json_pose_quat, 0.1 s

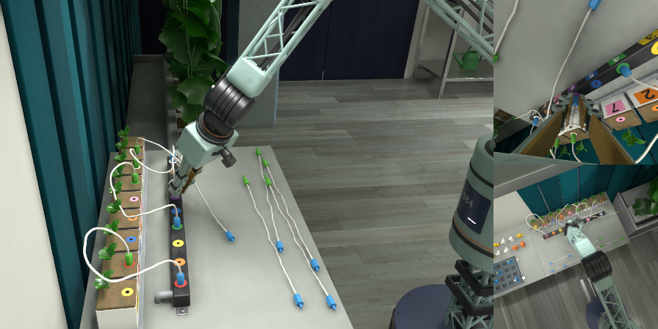R 986 -64 895, 34 -37 -86, 74 67 0, 15. Base. Camera 1007 1041 1583, -16 -86 -49, -99 16 4
{"arm": {"position": [0.986, -0.064, 0.895], "rotation": [0.241, 0.392, 0.881, -0.105], "gripper": 0.015}, "base": [0.000, 0.000, 0.000]}

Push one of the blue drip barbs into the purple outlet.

{"arm": {"position": [0.986, -0.064, 0.881], "rotation": [0.236, 0.393, 0.882, -0.105], "gripper": 0.000}}
